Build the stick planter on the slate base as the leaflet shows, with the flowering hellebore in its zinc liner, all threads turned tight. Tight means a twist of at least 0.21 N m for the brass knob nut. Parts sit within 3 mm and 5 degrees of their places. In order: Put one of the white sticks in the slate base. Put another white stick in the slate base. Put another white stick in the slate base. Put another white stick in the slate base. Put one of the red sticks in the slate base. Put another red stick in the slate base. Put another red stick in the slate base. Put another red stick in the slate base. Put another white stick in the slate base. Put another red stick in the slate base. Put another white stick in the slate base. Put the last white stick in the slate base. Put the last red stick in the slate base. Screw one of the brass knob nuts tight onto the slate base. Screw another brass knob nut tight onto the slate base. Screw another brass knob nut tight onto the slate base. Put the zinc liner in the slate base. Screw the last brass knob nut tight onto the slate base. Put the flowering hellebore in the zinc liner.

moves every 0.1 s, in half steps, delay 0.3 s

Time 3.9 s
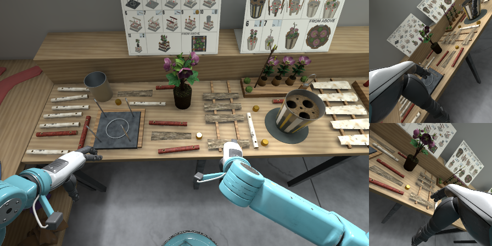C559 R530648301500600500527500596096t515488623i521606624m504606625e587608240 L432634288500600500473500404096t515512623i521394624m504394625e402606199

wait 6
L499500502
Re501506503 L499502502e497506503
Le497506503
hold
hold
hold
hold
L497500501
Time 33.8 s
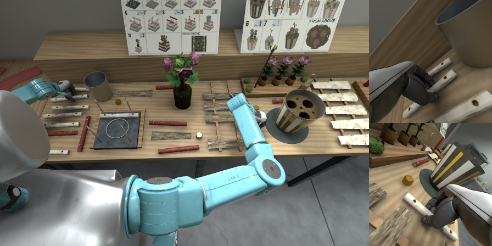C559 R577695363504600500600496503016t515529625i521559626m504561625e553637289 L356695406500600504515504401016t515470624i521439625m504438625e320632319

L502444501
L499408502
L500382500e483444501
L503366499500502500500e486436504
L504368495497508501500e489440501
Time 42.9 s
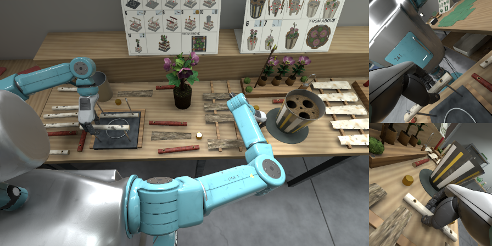C559 R577695363504600500600496503016t515529624i521559626m504560625e553637289 L414660341500600496496504600017t515471625i521439625m504439625e354616338

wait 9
L501506498
L501512498499502502500
L501514498
L499516497
L498524499
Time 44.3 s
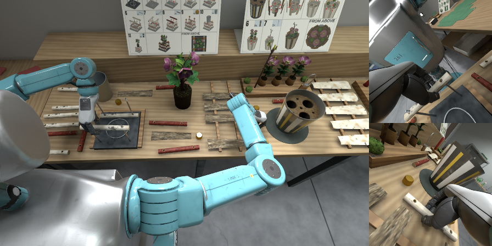C559 R577695363504600500600496503016t515529624i521559626m504560625e553637289 L414661341500600496497504600016t515470625i521439625m504439625e355616338

L500536500
L500546500
L500548500
L500552500
Rm501498499 L500552500
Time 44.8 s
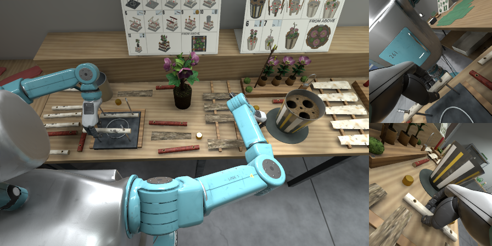C559 R577695363504600500600496503016t515529624i521559626m504560625e553637289 L414667341500600496497504600016t515470625i521439625m504439625e355619338

L500552500
L500550500t501492498i499505499m500502499
L500546500t500498500i500501500m500501500
L500538500t500501500i500499500m500499500
L500520500t500501500i500499500m500499500
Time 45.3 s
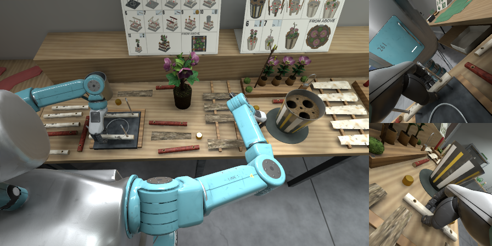C559 R577695363504600500600496503016t515529624i521559626m505561625e553637289 L414683341499600496497504600016t515470625i521439625m504438626e356628336

Lt500502500i500498500m500498500
L500500500t500502500i500497500m500497500
Lt500505500i500495500m500494500
Lt500503500
Li500497500
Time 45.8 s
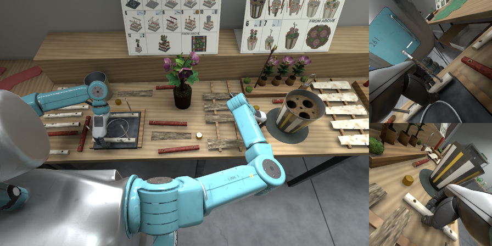C559 R577695363504600500600496503016t515529624i521559626m505561625e553637289 L414688341499600496497504600021t515472625i521437625m504437626e357631336

L500498500t500496500i500501500m500501500
L500494500t501492498i500504499m500503499
L500490500t500496500i500503500m500504500
L500488500t500496499m500501500
L498488499t500501500m500501500
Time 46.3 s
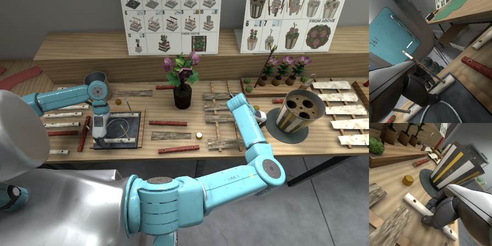C559 R577695363504600500600496503016t515529624i521559626m505561625e553637289 L414687341500600496497504600024t515472625i521434625m504433625e357631336

L496490501t500496500i500505500m500505500
L494490500
Li500505500m500505500
L498498499t500496500i500505500m500506500
L500502500t500499500i500501500m500501500
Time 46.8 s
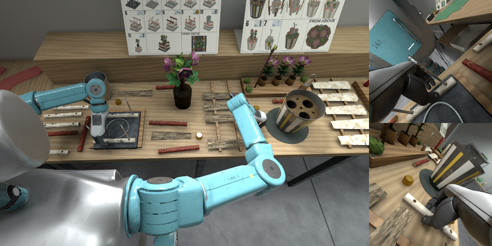C559 R577695363504600500600496503016t515529624i521559626m505561625e553637289 L414685341500600496497504600016t515469624i521438626m504437626e356630336

L500506500t500495499i500503499m500502499
L500510500t500498500i500501500m500501500
L500512500t500498499i500502499m500502499
L500512500t500496499i500504499m501503500
L500510500t500501500i500499500m501500500
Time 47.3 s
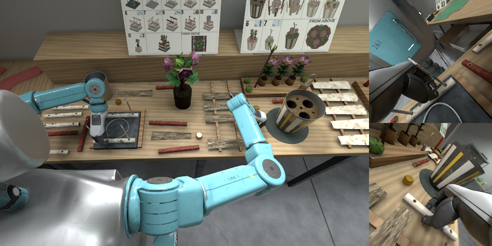C559 R577695363504600500600496503016t515529624i521559626m505561625e553637289 L413685341500600496497504600005t516463624i521443625m504442625e356630336

L500508500t500498500i500501500m500501500
Lt500495499i499503499m500501499
Rt503511497m500499500 L500500500t500493498i499505498m500503499
Lt500497499i500502499m500501499
hold
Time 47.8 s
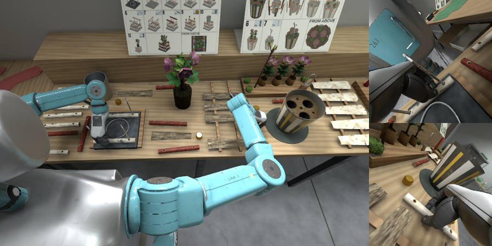C559 R577695363504600500600496503016t515529624i521559626m505561625e553637289 L413687341500600496497504600001t516461623i521446624m504444625e356631336

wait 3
R498476499500498500500 L498474499i500500501
R492446499500494500500 L500444500t500503500i500496501m500497501
R477412499500486500500 L500408500t500510501i500490501m500491501
R463392498500476500500 L498382499t500515502i500487501m500488501e490428511
R454380497500470500500 L490372499e484410509
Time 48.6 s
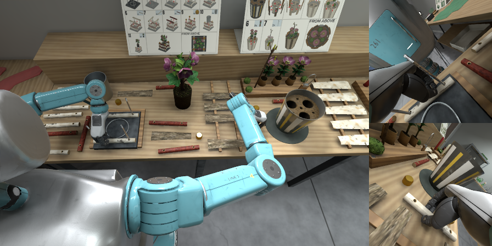C559 R577692363504600500600496504016t516529624i521559626m505561626e555635288 L413683341500600496497504600000t516459623i521446624m504445624e355629336

R451376496499468502500 L472382495i500494500e472410501
R451376496497468501500 L430426487500502500500e431438485
R451376496498468499500 L386472480i500499500e396474469
R448376497500468500500 L366498478498502499500e384496456
R448378497499468502500 L366504478e390486446
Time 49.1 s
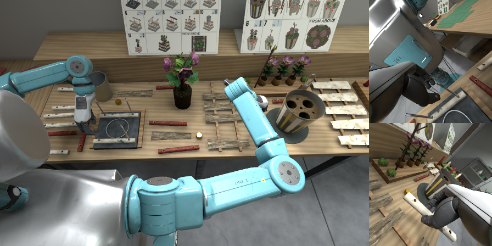C559 R566662362504600502596496528016t516529624i521559626m505561626e559622284 L409653341500600497497503600026t515474625i521433625m504433625e347609337

R456392498499472502500 L384514480498502499500e409490446
R463404498500476500500e491484533 L403524482e426502450
R465414499498476499500e495464526 L414536486499502502500e440514452
R466418499498478499500e497446516 L428548488499502502500e454522461
R469422498499480502500e497440509 L439560488e465526467
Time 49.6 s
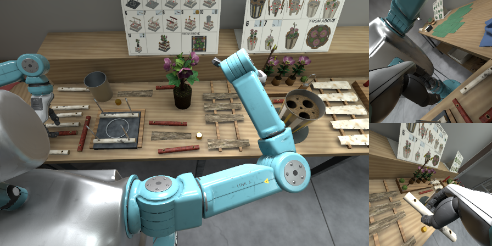C559 R553631362503600503585496553016t516529624i521560626m505561626e558618290 L376653335501600496499504600027t515474625i521432625m504432625e319607323

R471422499501480503500e497442508 L444564491
R469418498502480501500e493440508 L442564491500502500500e487510483
R465414497500478500500e489436509 L443566489e473524468
R463412496500476500500e487440508 L443562489
R446408497500466500500e480438514 L450552492
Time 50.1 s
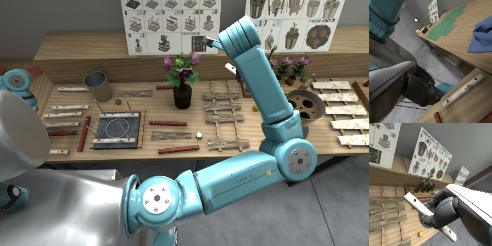C559 R545611361503600502573496568016t516529624i521560626m505561626e557606292 L360666332500600496500504600027t515474625i521432625m504432625e310612315

R428416495502454501500e480448514 L464540494
R407450494502438501500e485462508 L482522496
R391484492500428500500e492482506 L494506498
R384498492500424500500e492492512
R382500492500424500500e489496521
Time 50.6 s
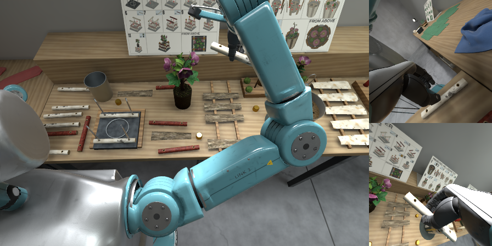C559 R532588360502600503550496586016t516529624i521560626m505561626e553590296 L346681330501600496501504600027t515474625i521432625m504432625e305617307

R381502491500424500500e484496528
R380502493499422502500e478492535 L499500502500502500500
R382504494499422502500e474494540
R386516493499426502500e471504547 L500500500
R398554495499436502500e481528544
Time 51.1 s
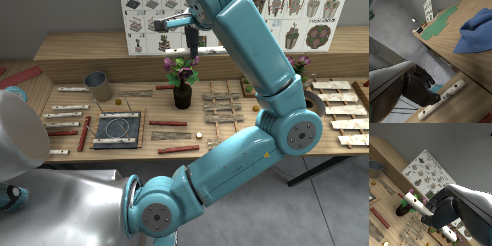C559 R498586358501600504477496597016t516529624i521560626m505561626e548586302 L345682330500600496501504600027t515474625i521432625m504432625e304617307

R415590496499444502500e493546533
R425608496499450502500e497554528
R428612495499452502500e492552529
R426614494499452502500e488552530
R427614496499452502500e480554535
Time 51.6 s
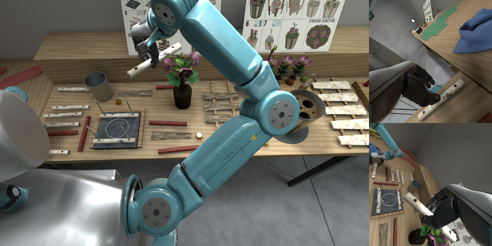C559 R471599356499600503425497566016t516529624i521560626m505561626e544592313 L345682330500600496502504600027t515474625i521432625m504432625e304617307

R427614496501454503500e473552537
R428612495502454501500
R430608495500454500500t501511497m500498499
R436600497500458500500
R451576496499468502500
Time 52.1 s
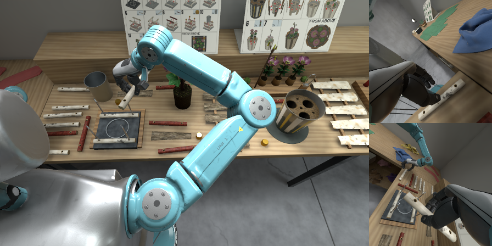C559 R453627355497600502405496532016t516529624i521560626m505561626e539603320 L345682330500600496502504600027t515474625i521432625m504432625e304617307

R470548496499480502500
R485522499
R496508501502498501500
hold
hold
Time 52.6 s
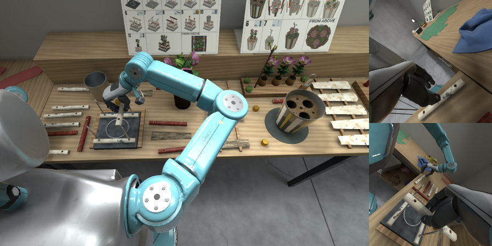C559 R438650354496600500400496499016t515529624i521559626m505561626e528616329 L345682330500600496502504600027t515474625i521432625m504432625e304617307

hold
R500500500t501511497i499492497m499496498 L500504500
R500510500501500498500 L501522503
R500522500 L501540503
R500526500 L501548503501500503500
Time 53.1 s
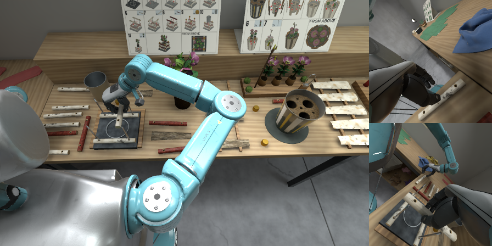C559 R438650354496600501400496498016t515529624i521560626m505561625e528616329 L345682330500600496502504600027t515474625i521432625m504432625e304617307

R500528500 L501544503t500495500i500503500m500503500
R500534500 L500538500t500493500i500505500m500505500
R500544500 L500532500i500505500m500505500
R502564501 L500518500i500505500m500505500
R502580501 Lt500498499i500501500m500501500
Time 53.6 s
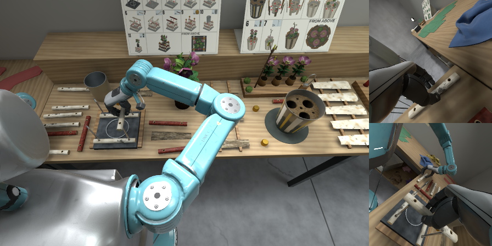C559 R438657354496600502400496498016t515529624i521560626m504560625e528620329 L346693330499600496501504600021t516471625i521435625m504435625e307622309

R500588500 Lt500494498i500503499m500501499
R499586502t501507498i500494498m500498499 L500500500t500490497i500506498m500502498
R500574500t500502500i500498500m500499500 Lt500488497i500507498m500503499
R502554501t500499500i500501500m500501500 Lm500503499
R500528500t500499500i500501500m500501500
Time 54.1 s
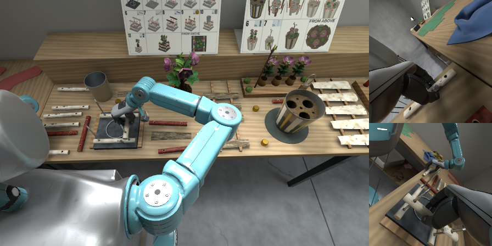C559 R438676354497600501400497498016t515529624i521560626m504561625e528628327 L346695330499600497501503600017t516469624i521437626m504437625e307623309

Rt500498500i500502500m500502500
R500500500t500498500i500502500m500502500
Rt500496500i500507500m500506500
Rt500497500
Rt500499500
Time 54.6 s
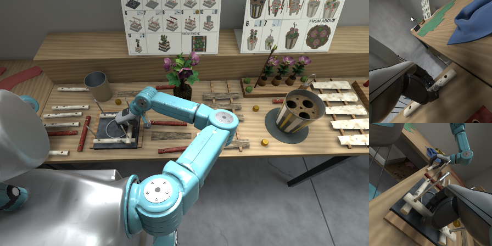C559 R438685354497600502400497498021t515527624i521562626m504563625e527634325 L346695330499600496501504600016t515468624i522437626m504436625e307623309

R500494500t500501500i500501500 L500494500
R500472500 L502476501500498500500
R500442500m501500500 L508450503500494500500
R500404500 L518420508500486500500
R500378500 L528398512500478500500
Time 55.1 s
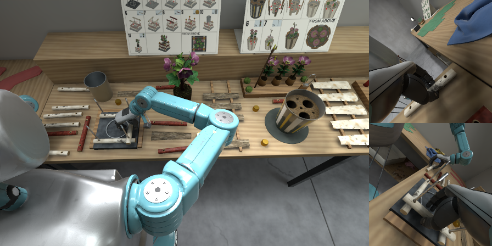C559 R438684354496600502400497498028t515525624i521568626m503568625e528634325 L346694330499600496501504600016t515468624i522437626m504436625e307623309

R500366500e499436516 L535386514500472500500
R503368505500504500500e497432516 L537382515498470499500
R513382525502518501500e504438506 L539382515498470499500e505454510
R524406553505536504500e512450496 L541382516498468499500e509450511
R538446582511556506500 L543382517499466497500e513452513
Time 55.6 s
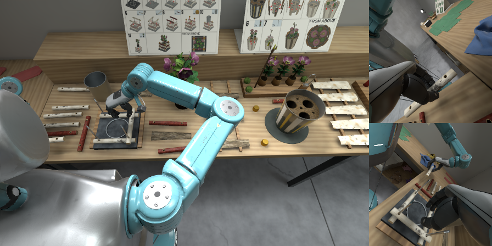C559 R438651355496600502400496500028t515525624i521568626m504568625e528618329 L353666333500600497481503598016t515468624i522437626m504436625e306613309

R546484602515570507500 L549392519501462498500e514458513
R549500612518576504500 L565424526500448500500e518468517
R549502616520578503500 L582458532498436499500e518478517
R549502616522578499500 L590482535499430497500
R547504615520578496500 L592500535501428498500
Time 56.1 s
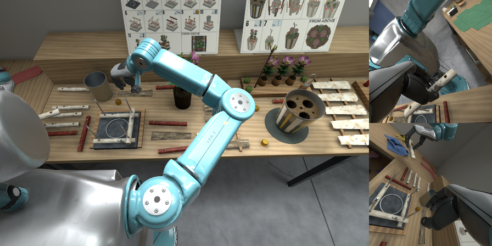C559 R448639377497599514413490549028t515525624i521568626m504568625e532610327 L367638338501600497447503585016t515468624i522437626m504436625e309601312

R545502617519578494500 L593520538501426498500
R544508614518576491500 L593538538501426498500e509498510
R539530604517570489500 L590556535501430498500e513500513
R532560587512558489500 L580562531503436497500e516504516
R519600551507534492500 L562554523503452497500e513500513
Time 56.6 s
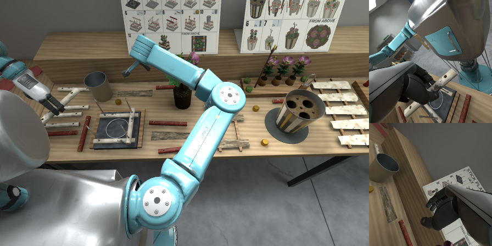C559 R461639409516595526466480592028t515525624i521568626m504568625e522609333 L391639348503600498406503534016t515468624i522437626m504436625e313599316

R507628517 L541536516503468497500
R500638500503500499500 L521518507501484498500
R499628497e492560493
R498598499e489542494
R498564499e491528497
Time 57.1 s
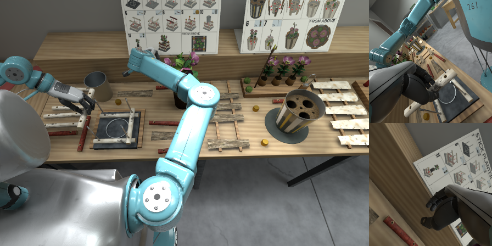C559 R467665420527593525491477597028t515525624i521568626m504568625e512621337 L405650353504600500400504496016t515468624i522437626m504436625e317599320

R501532498
R500510500
hold
hold
hold
